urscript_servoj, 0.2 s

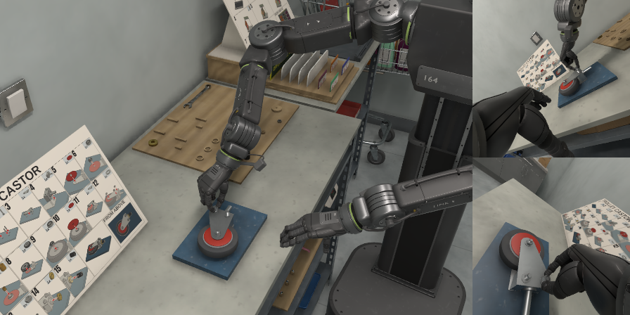R joints 56 66 -79 87 41 -45 63, 555 -429 72, 0 0 -100, 94 -35 0, 2, tips 12 29 104, 17 48 105, 6 38 59, -8 34 53, -18 33 47. L joints 75 1 -103 56 104 -18 -23, 588 -168 116, 12 -27 -96, -41 87 -29, 81, tips 13 10 103, 18 -89 104, 3 -90 105, -11 -90 102, -24 -88 86. Torso joints 835. Base. Camera 1316 101 938, -68 -41 -61, -52 85 0
servoj([0.9703, 1.1523, -1.3855, 1.5170, 0.7216, -0.7886, 1.1026]) # right
rq_move(250) # right
set_thumb([0.012, 0.029, 0.104]) # right
set_index([0.017, 0.048, 0.105]) # right
set_middle([0.006, 0.038, 0.059]) # right
set_ring([-0.008, 0.034, 0.053]) # right
set_little([-0.018, 0.033, 0.047]) # right
servoj([1.3043, 0.0124, -1.7976, 0.9709, 1.8155, -0.3099, -0.4037]) # left
rq_move(0) # left
set_thumb([0.013, 0.010, 0.103]) # left
set_index([0.018, -0.089, 0.104]) # left
set_middle([0.003, -0.090, 0.105]) # left
set_ring([-0.011, -0.090, 0.102]) # left
set_little([-0.024, -0.088, 0.086]) # left
set_torso([0.835])
set_base([0.000, 0.000, 0.0000])

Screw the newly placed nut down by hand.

servoj([0.9699, 1.1518, -1.3856, 1.5173, 0.7208, -0.7889, 1.1038]) # right
rq_move(255) # right
set_thumb([0.018, 0.044, 0.098]) # right
set_index([0.016, 0.033, 0.099]) # right
set_middle([0.006, 0.038, 0.058]) # right
set_little([-0.018, 0.034, 0.047]) # right
servoj([1.3047, 0.0131, -1.7978, 0.9719, 1.8154, -0.3096, -0.4031]) # left
set_base([0.000, 0.000, 0.0005])
